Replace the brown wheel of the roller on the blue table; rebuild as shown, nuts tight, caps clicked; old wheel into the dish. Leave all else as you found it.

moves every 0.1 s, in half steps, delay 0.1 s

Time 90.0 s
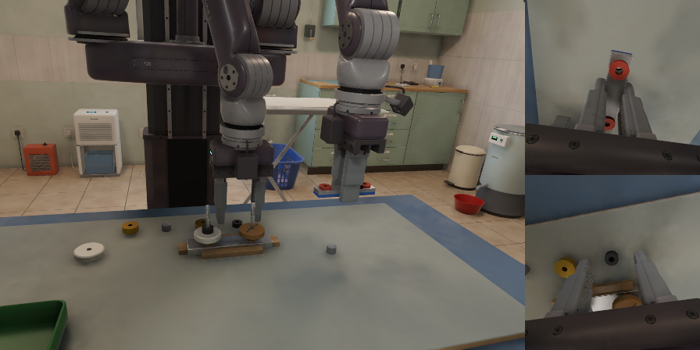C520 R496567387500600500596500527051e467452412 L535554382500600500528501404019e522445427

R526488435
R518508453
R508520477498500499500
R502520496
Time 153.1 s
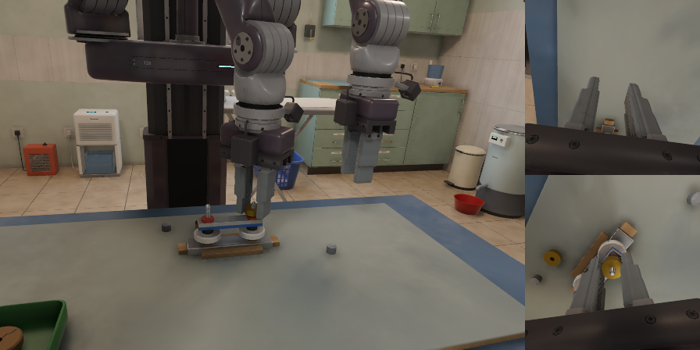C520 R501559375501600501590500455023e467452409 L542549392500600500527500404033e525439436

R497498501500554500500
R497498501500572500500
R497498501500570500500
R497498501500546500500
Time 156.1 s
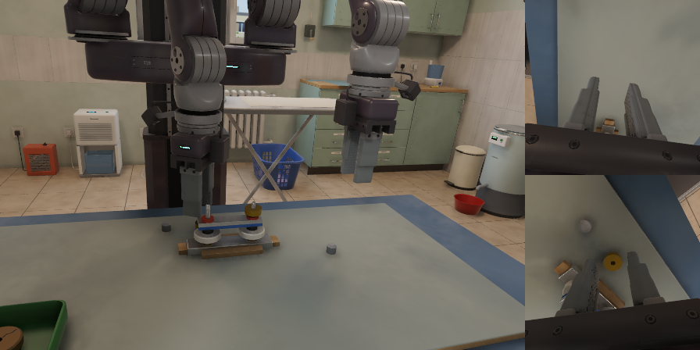C520 R478565387500600500523500597037e459445410 L542549392500600500527500404033e525439436

R505516498
R512532497
R510538498
R504530500
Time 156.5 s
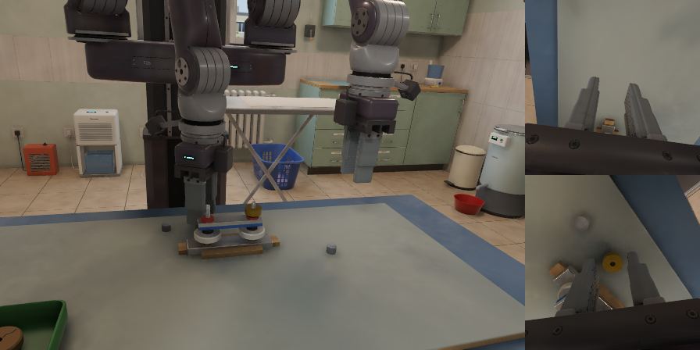C520 R480570386500600501523499597037e461450408 L542549392500600500527500404033e525439436

R499518502
hold
hold
hold
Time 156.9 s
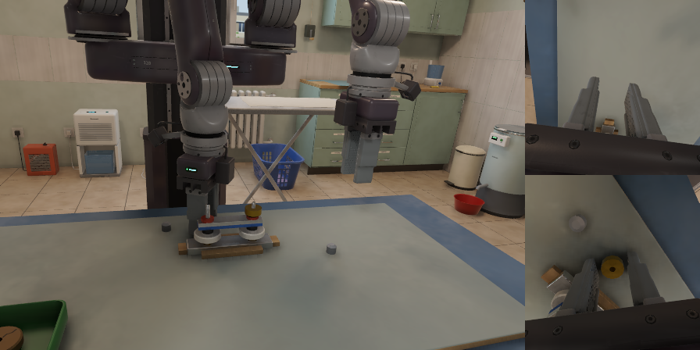C520 R481573386500600500523500597037e461452408 L542549392500600500527500404033e525439436

R497498501498500499464
hold
hold
hold
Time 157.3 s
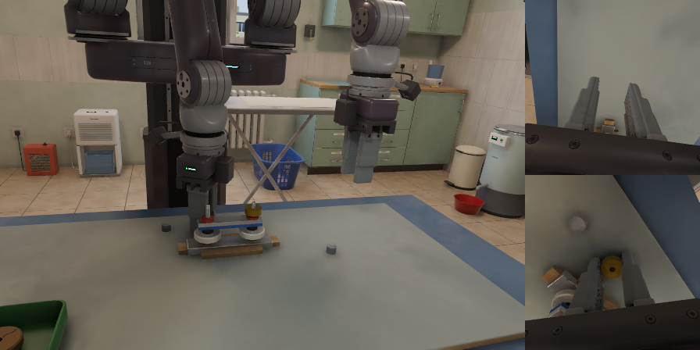C520 R480573386500600500523500597025e461452408 L542549392500600500527500404033e525439436

R499496502500498500500
R499482502500482500500
R499464502500460500500
R498450499500430500500
R499446497502404501500
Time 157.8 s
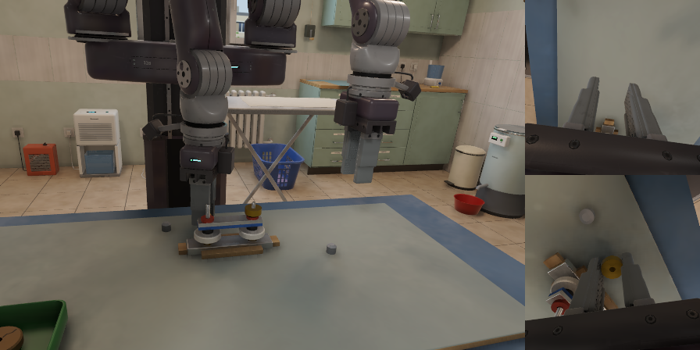C520 R481566386500600499495501600025e460447409 L542549392500600500527500404033e525439436

R501444487502392501500
R503446477502390501500
R508450466501388498500
R509460463501390498500
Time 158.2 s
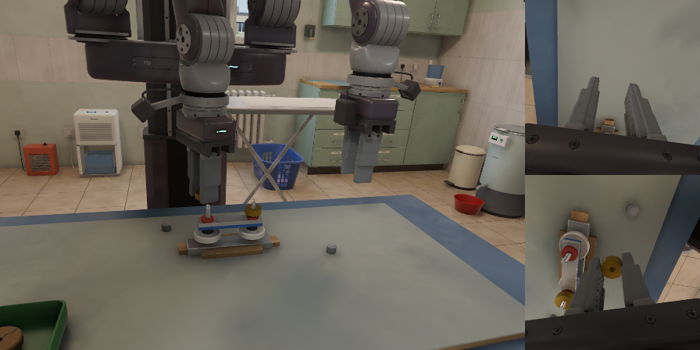C520 R482555381500600500425500566025e457440410 L542549392500600500527500404033e525439436

R508470462501390498500
R506478466500390500500
R505486474500388500500
R503490482499394497500
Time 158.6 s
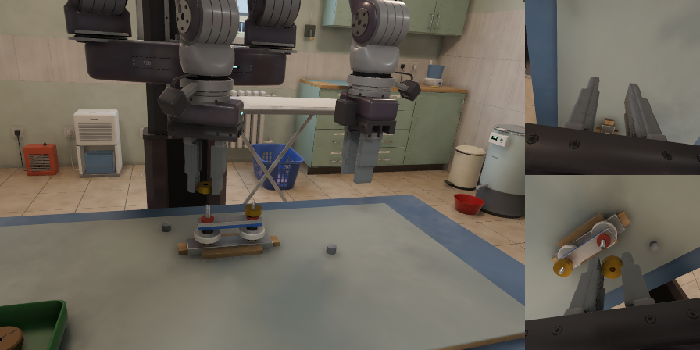C520 R483551374499600501400499492025e456439408 L542549392500600500527500404033e525439436

R501494492499434497500
R498496499
R497498501500496500500
hold
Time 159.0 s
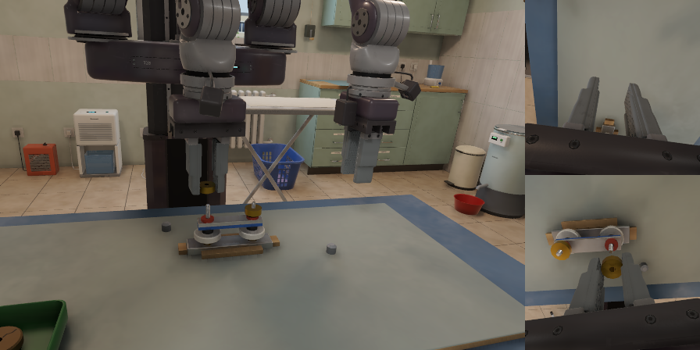C520 R484550373500600500407500463025e456439408 L542549392500600500527500404033e525439436

R499498502
hold
hold
hold
R499498502
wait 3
R500504496
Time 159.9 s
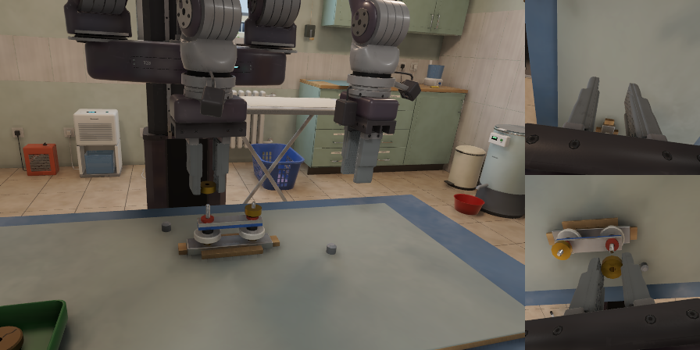C520 R484550373500600500407500463025e456439408 L542549392500600500527500404033e525439436

R501510492
R501512492
R502508494
R501508498
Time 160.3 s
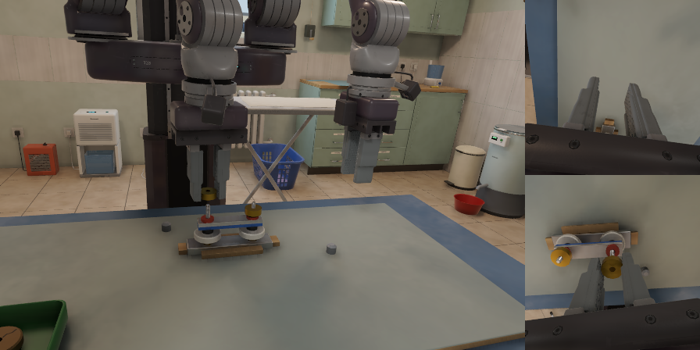C520 R484553371500600501407500463025e457442406 L542549392500600500527500404033e525439436

R500508500
R499510502
R497510501
R497506501
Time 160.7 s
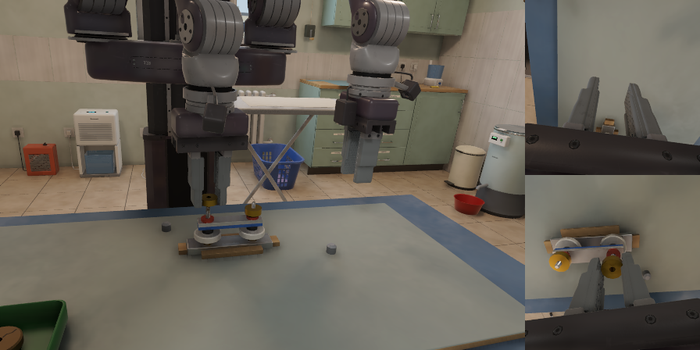C520 R485555371500600500407500463025e457444406 L542549392500600500527500404033e525439436

hold
R499498502
hold
L496500498500500500494
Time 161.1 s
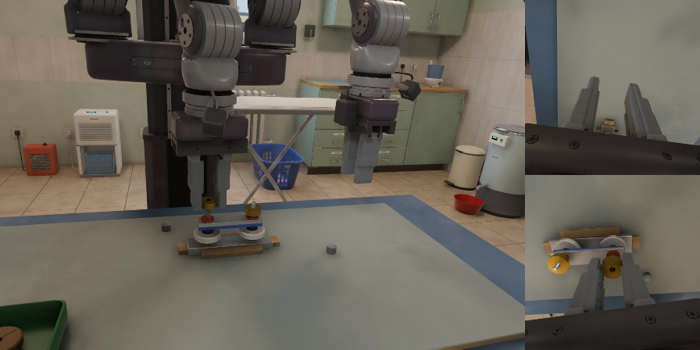C520 R485555371500600500407500463025e457444406 L542549392500600500527500404033e525439436

R499506502 L490514483
R497514501 L481532464
R497516501 L469552439
R499510502500508500500 L463564428
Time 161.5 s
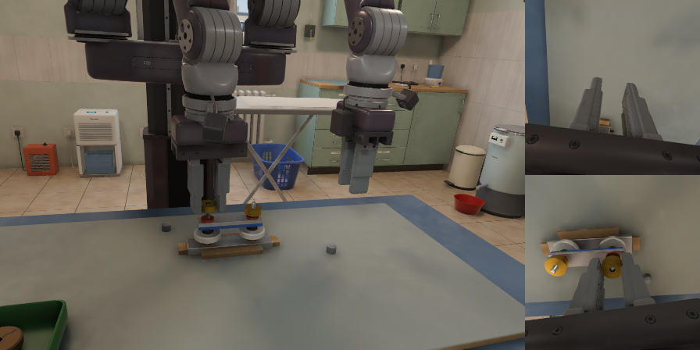C520 R485558371500600500407500463025e458446405 L539556385500600501527501404027e524446429

R499504502500548500500 L466558436
R499500502500594500500 L474540454
R499500502500618500500 L484520476
R499500502498622499500
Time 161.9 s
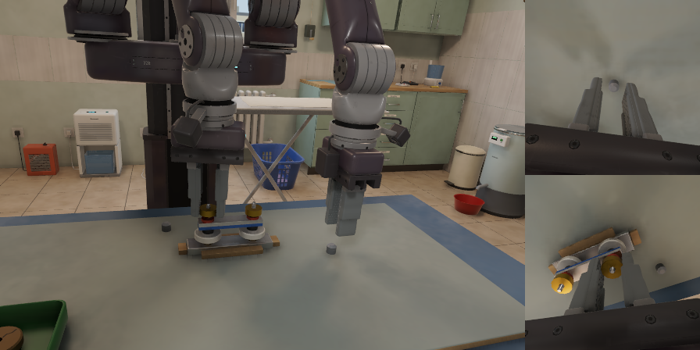C520 R485558371500600501402500518025e458446405 L533565375500600501527501404027e522457422

R497498501499624502500
R497498501499622502500
R497498501499622502500
R497498501499622502500
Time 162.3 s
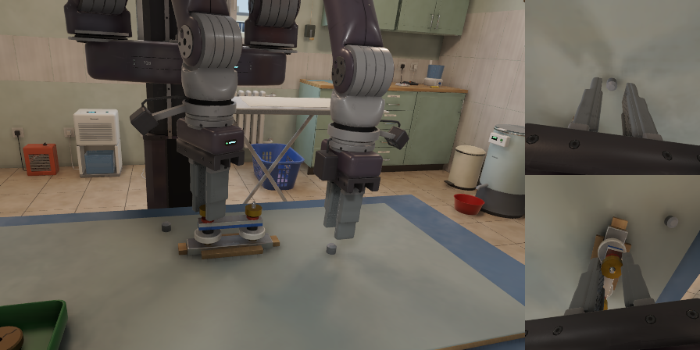C520 R485558371500600500452500587025e458446405 L533565375500600500527500404027e522457422

R497498501500622500500
R497498501500622500500
R497498501499624502500
R497498503499624502500
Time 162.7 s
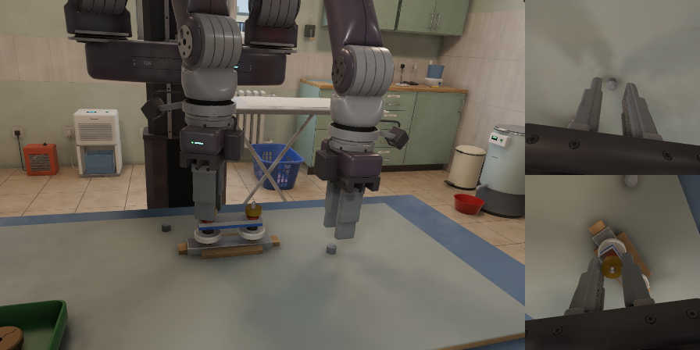C520 R485558371500600500537500593025e458446405 L533565375500600500527500404027e522457422

R497498503499622502500
R497498503500622500500
R497498503500622500500
R497498503499622502500
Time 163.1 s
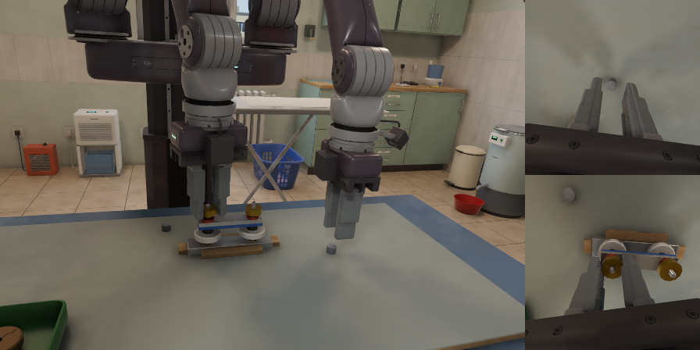C520 R485558371500600500595500530025e458446405 L533565375500600500527500404027e522457422

R497498503499624502500
R497498503499622502500
R497498503499622502500
R497498503499622502500
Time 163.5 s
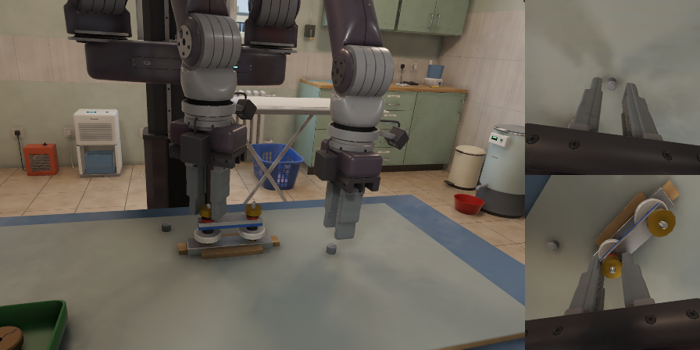C520 R485558371500600500584500445025e458446405 L533565375500600500527500404027e522457422

R497498503499624502500
R498498504499622502500
R498498504499622502500
R498498504500622500500
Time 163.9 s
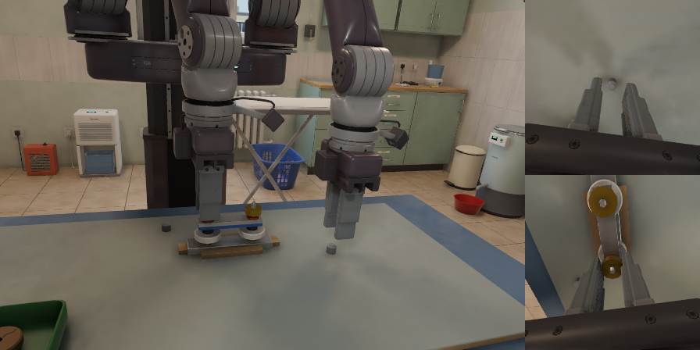C520 R484558371500600500510500400025e458446405 L533565375500600500527500404027e522457422

R498498504500622500500
R498498504499616502500
R498498504500574500500
R499498502500528500500
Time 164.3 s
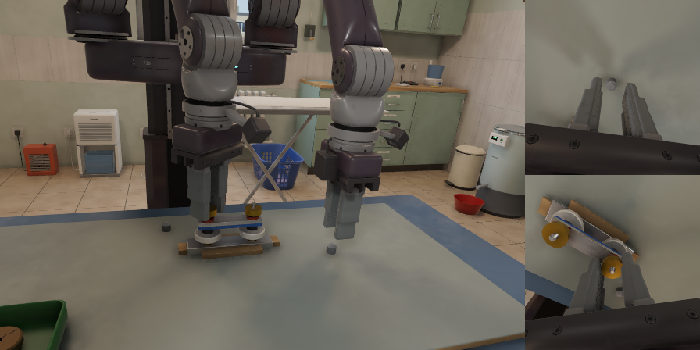C520 R484558371500600500439500421025e458446405 L533565375500600500527500404027e522457422

hold
hold
R499498502500450500510 L494516499
R499498502500400500508 L488534497
